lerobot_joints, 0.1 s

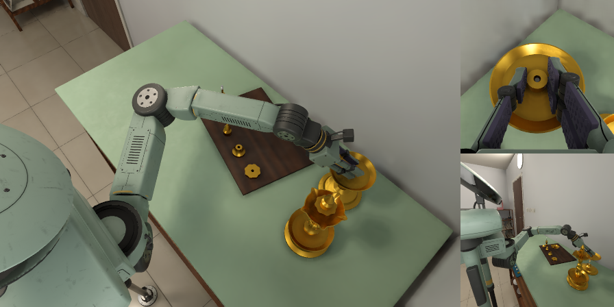R joints -48 98 76 110 91 51 -18, 794 -208 150, 49 -59 -64, -77 -64 0, 25. Torso joints 619. Base. Camera 278 -312 901, 34 40 -85, 75 -66 -1
{"j1.pos": -47.8, "j2.pos": 98.5, "j3.pos": 76.3, "j4.pos": 110.1, "j5.pos": 91.2, "j6.pos": 51.4, "j7.pos": -18.2, "grip.pos": 21, "t1.pos": 619.4, "forward.pos": 0.0, "left.pos": 0.0, "turn_left.pos": 0.0}

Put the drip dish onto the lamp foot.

{"j1.pos": -48.4, "j2.pos": 96.0, "j3.pos": 79.8, "j4.pos": 112.1, "j5.pos": 95.5, "j6.pos": 48.8, "j7.pos": -19.6, "grip.pos": 1, "t1.pos": 619.4, "forward.pos": -0.2, "left.pos": 0.1, "turn_left.pos": 0.0}
